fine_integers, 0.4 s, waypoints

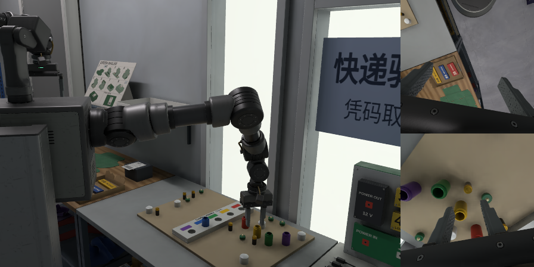R 139 -731 92, 0 0 -100, 0 100 0, 44. L 456 28 541, 0 0 -100, 0 100 0, 110. Base. Camera -973 -303 737, 95 -19 -25, -19 -98 0
13902,-73087,9192,3,31391,67,4408,45593,2808,54055,5,-31411,2,11000,0,0,0

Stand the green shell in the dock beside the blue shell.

10818,-77661,7759,12,31393,0,4408,45623,2793,54035,4,-31409,-7,11000,4,0,3
